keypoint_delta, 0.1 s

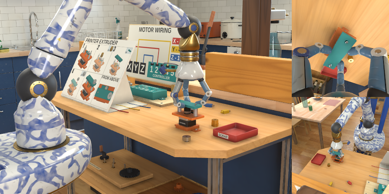R 133 302 1196, 0 100 -1, 80 1 60, 39, tips 0 -31 133, 22 14 131, -22 14 131. Base. Camera 375, -1 22 98, 100 3 0

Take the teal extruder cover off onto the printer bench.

R500499500512500509488499491t500504498i498497499m502498499 B500500500
